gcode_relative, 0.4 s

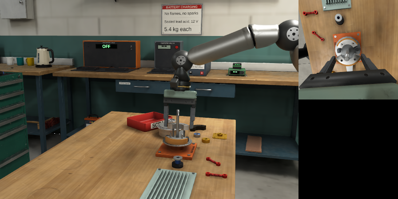R 600 50 94, 1 18 -98, 100 0 1, 80. Camera 418 1104 406, 26 -94 -21, -96 -27 0

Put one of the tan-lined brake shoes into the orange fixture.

G91 G1 X-0.3 Y-1.1 Z-3.7 A0.0 B0.0 C0.0 S70.1
